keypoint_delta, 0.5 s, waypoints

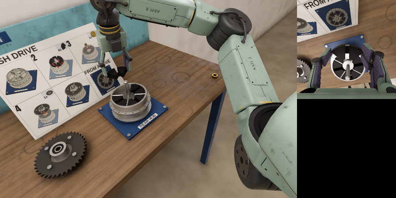R -155 335 545, -12 99 11, 88 5 46, 75. Base. Camera 492, -7 67 73, 99 10 0

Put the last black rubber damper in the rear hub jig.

R491520477545508458508498490
